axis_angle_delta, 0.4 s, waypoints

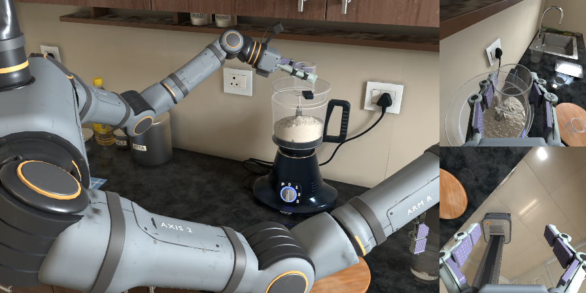R 642 -216 290, 0 0 -100, 0 -100 0, 106. L 740 416 428, 87 -32 -37, -34 -94 0, 56. Camera 149 -611 801, 27 85 -45, 95 -32 -3

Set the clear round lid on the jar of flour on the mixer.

right position: 0.0 0.0 0.0; rotation: 0.63 -0.76 -0.17 0.1
left position: 0.0 0.0 -1.2; rotation: 0.98 0.02 0.20 0.1; gripper: 4.7
